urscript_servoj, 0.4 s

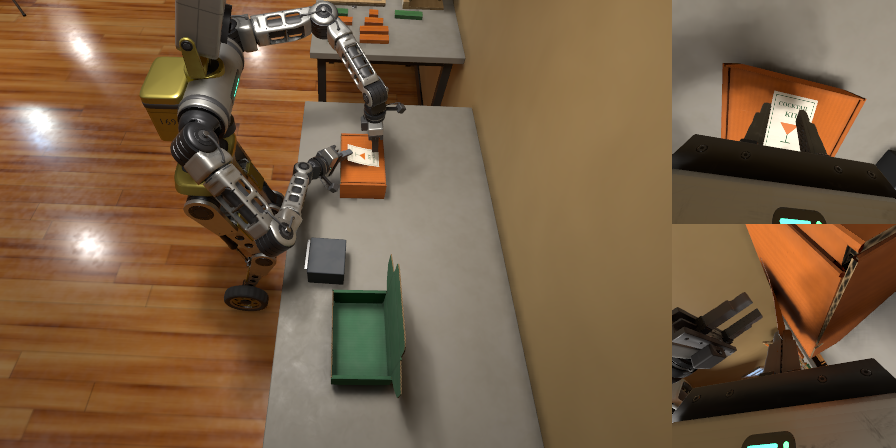R joints 48 33 -95 111 145 38 14, 429 49 108, 69 68 -25, -34 -1 -94, 0. L joints 96 18 -113 78 95 -68 61, 519 75 132, 9 1 -100, 2 -100 0, 36. Torso joints 435. Base. Camera 402 -887 1117, 0 54 -84, 100 3 1
servoj([0.8369, 0.5787, -1.6585, 1.9291, 2.5306, 0.6622, 0.2474]) # right
rq_move(255) # right
servoj([1.6774, 0.3056, -1.9741, 1.3688, 1.6665, -1.1889, 1.0651]) # left
rq_move(171) # left
set_torso([0.435])
set_base([0.000, 0.000, 0.0000])

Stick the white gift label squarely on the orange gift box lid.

servoj([0.8096, 0.5749, -1.6552, 1.9107, 2.4936, 0.6539, 0.2634]) # right
servoj([1.5698, 0.2200, -1.9549, 1.2001, 1.7047, -1.2034, 0.9734]) # left
